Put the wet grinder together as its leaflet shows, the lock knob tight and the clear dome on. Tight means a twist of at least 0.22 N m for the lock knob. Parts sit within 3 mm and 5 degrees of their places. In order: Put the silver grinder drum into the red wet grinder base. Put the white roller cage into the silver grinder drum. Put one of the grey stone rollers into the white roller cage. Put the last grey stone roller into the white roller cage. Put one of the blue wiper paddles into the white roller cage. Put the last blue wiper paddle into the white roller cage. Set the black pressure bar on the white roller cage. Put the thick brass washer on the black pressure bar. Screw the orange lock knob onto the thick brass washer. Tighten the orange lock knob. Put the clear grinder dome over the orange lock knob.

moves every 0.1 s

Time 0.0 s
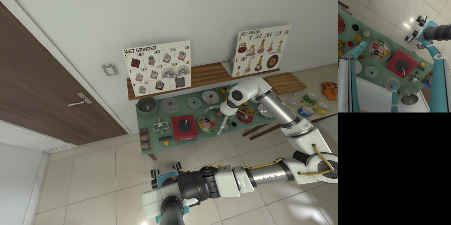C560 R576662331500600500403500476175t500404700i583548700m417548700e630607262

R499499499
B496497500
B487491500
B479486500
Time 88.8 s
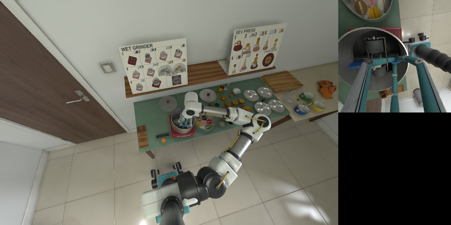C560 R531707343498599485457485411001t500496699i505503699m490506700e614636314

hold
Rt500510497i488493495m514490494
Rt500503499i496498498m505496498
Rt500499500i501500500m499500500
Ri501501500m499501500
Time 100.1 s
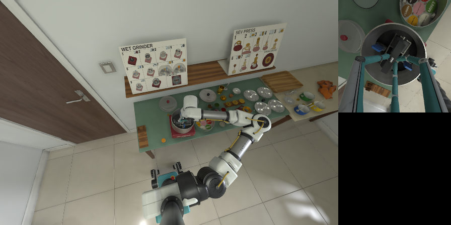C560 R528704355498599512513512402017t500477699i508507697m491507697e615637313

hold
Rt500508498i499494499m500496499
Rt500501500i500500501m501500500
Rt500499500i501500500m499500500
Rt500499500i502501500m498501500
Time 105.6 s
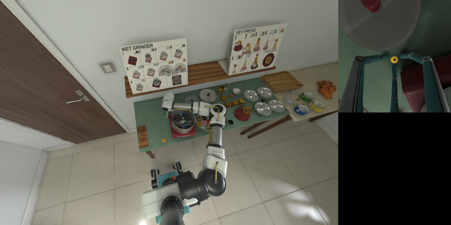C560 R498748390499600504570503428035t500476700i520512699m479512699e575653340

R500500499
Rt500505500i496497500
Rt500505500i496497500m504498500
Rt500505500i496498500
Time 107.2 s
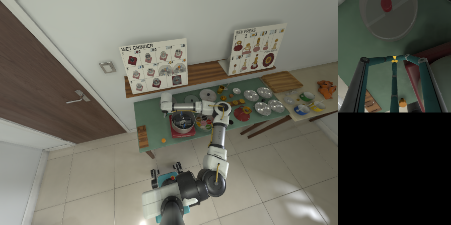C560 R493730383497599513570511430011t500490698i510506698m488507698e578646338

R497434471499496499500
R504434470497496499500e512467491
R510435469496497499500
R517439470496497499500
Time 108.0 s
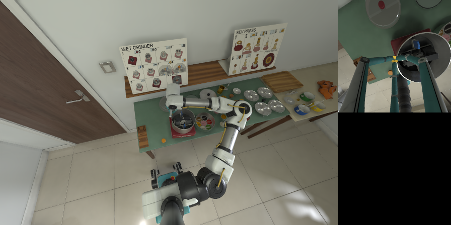C560 R506693363498600507576506435011t500490698i510506698m488507698e592628329

R559488473497497499500e554504466
R556496477
R548501481
R534502487499499499500
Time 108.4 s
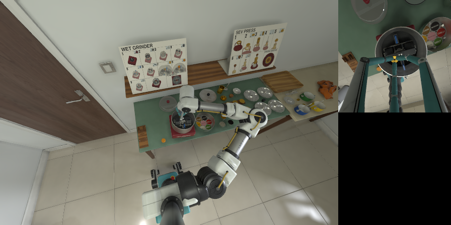C560 R524692356498600505577505437011t500490698i510506698m488507698e607630318

R520502492
R509501495
hold
hold
hold
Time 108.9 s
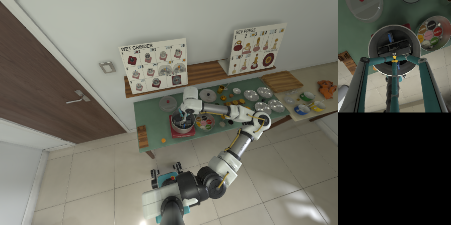C560 R528693354499600505578504437011t500490698i510506698m488507698e612632315

hold
hold
R499498499
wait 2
R498500502499500499500
R498502505498500499500
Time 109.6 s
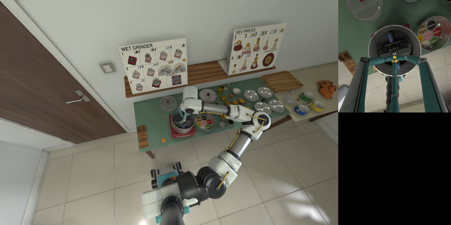C560 R527693355499600504578503437011t500490698i510506698m488507698e611632316

R498504507497500499500
R499505505
R499505502
R499506500
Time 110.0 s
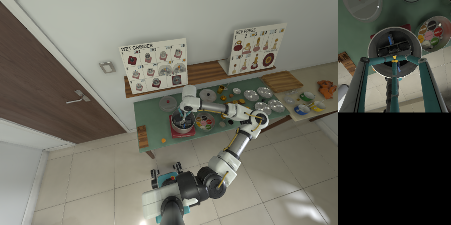C560 R528695357500600501578501437011t500490698i510506698m488507698e610632317

R499506499
R499507499
R500507499
R500508498
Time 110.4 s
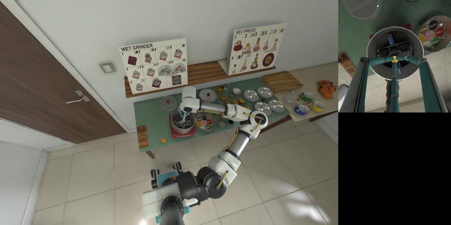C560 R528698357500600502578501437011t500490698i510506698m488507698e610634317

R499508498
R499508498
R499505499
hold
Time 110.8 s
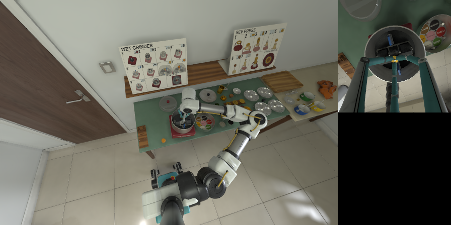C560 R528700357500600501578501437011t500490698i510506698m488507698e610635317

hold
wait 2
Rt500501499i496498498m504498498
Rt500489501i507504500m494504500
Rt500482501i515509501m487508501
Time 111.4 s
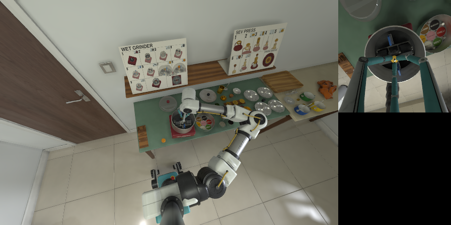C560 R528700357500600502578501437020t500482698i513507698m485508698e610635317

Rt500483502i516509502m486508502
hold
Rt500498500
hold
R499497499
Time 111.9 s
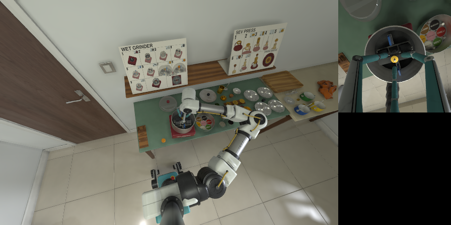C560 R528700357500600502578501437047t500470699i526515699m474515699e610635317

R499489499
R498480498e499490498
R494474494
R487474488500499499500
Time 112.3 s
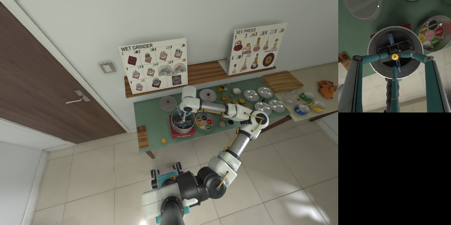C560 R527694356500600502578501437047t500470699i526515699m474515699e610632317

R474479479500497499500
R462487470500495499500
R453496463500493500500
R449505459499490500500e470490519
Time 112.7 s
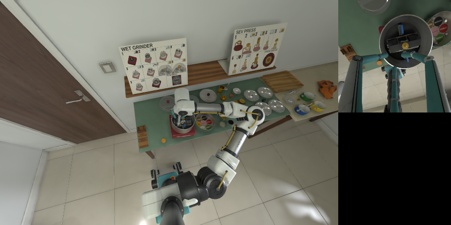C560 R515691347500600502581501442047t500470699i526515699m474515699e603627321

R449514459499489500500e467492520
R450522460499488500500e464495521
R455532464499488500500
R460542467499487500500
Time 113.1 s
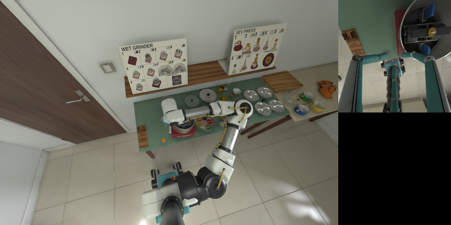C560 R499699335501600501589500454047t500470699i526515699m474515699e590625329

R467551472499488500500
R472556475499488501500
R477559479500488501500e478532516
R481560481500489501500e481534514
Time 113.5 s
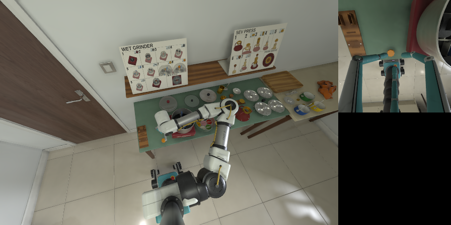C560 R490718327501600500594499467047t500470699i526515699m474515699e580634336

R486556485500492501500e484531510
R490550489500495501500
R495537493
R498525495
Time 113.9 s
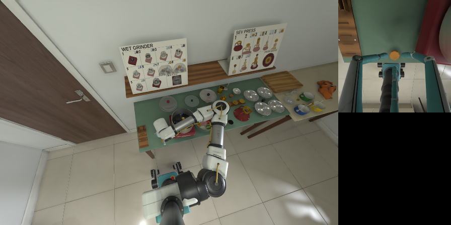C560 R487734324500600500596500472047t500470699i526515699m474515699e574643340

R499513498
R499505499500500500500
hold
hold
hold
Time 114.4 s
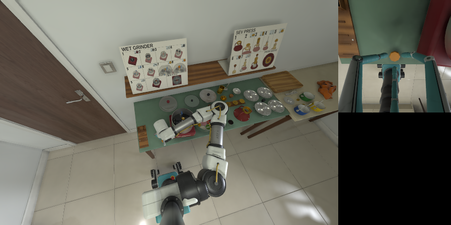C560 R486737323500600500596500472047t500470699i526515699m474515699e574646340

R500506499
R500513500
R500517500
R500517500
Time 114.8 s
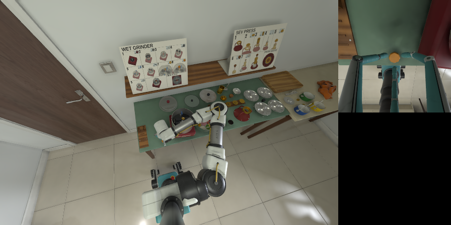C560 R487740324500600500596500472047t500470699i526515699m474515699e574648340

R499514499
R500511498
R499506499
hold
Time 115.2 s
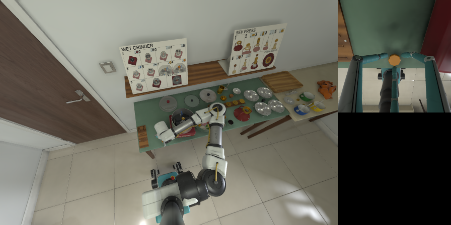C560 R487745324500600500596500472047t500470699i526515699m474515699e574651340

hold
R499499499500499500500
hold
hold
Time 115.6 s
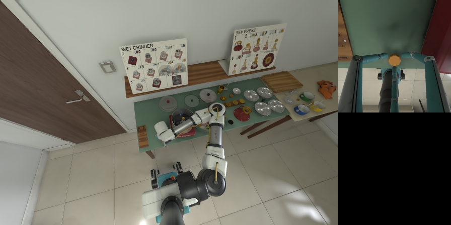C560 R487745324500600500596500473047t500470699i526515699m474515699e574651340

hold
Rt500504500i496498500m504498500
hold
Rt500504500i496498500m504498500
Rt500504500i496498500m504498500
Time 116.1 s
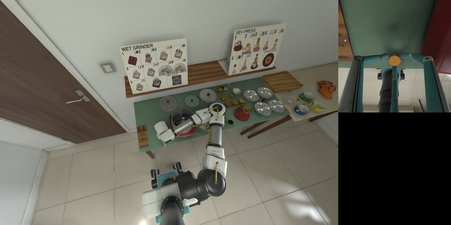C560 R487745324500600500596500473038t500475699i522513699m478513699e574651340

Rt500504500i496498500m504498500
Rt500500501i499500500m501500500
Rt500506498i492495497m508495497
Rt500512496i484491495m516490495
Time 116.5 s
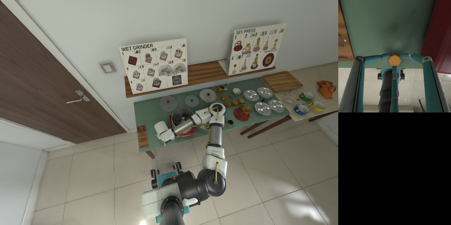C560 R487745324500600500596500473035t500476700i520512699m479512699e574651340

Rt500517494i479488492m521488492
Rt500515495
R500491499i481487493
R501478500500501500500
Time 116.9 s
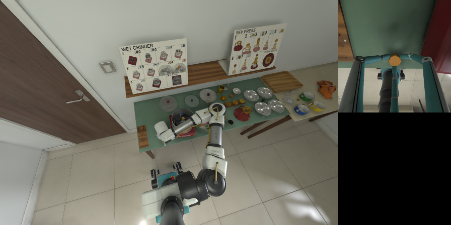C560 R487744324500600500596500473032t500478698i519512699m480512699e574651340

R503460502500502500500
R506444506500505500500
R510435510500507500500e521459489
R514431513500510500500
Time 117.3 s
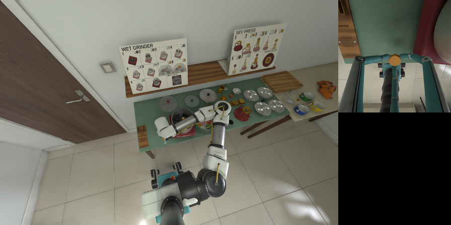C560 R489729326500600500595500469032t500478698i519511699m480512699e578642338

R518431515500511500500
R522432517500512500500
R527435520500513499500
R532440523500513499500e534477477
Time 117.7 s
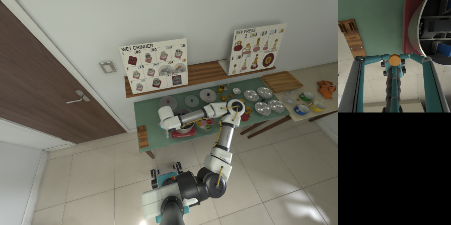C560 R496707332499600500590501456032t500478698i519511699m480512699e587630332

R538448527500513499500e536482475
R544458531500512500500
R549470534500511499500
R553481536500510499500
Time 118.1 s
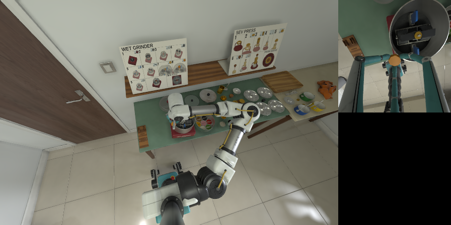C560 R510691342499600500583501444032t500478698i519511699m480512699e599626324

R550489534500509499500
R543494529e528511481
R531497521e519507486
R519498512501501499500
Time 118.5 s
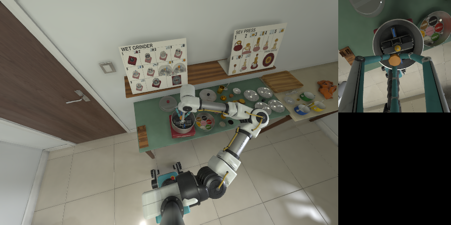C560 R525689352499600500578500437032t500478698i519511699m480512699e608629317

R509499506
hold
hold
hold
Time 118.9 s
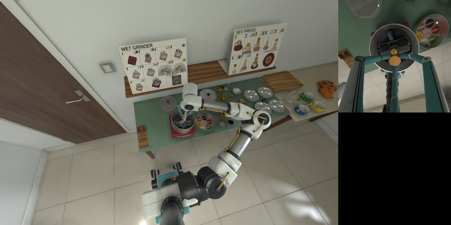C560 R528688353500600500578500437032t500478698i519511699m480512699e610629316

hold
R499501501
R499504504
R500506507
R500507508
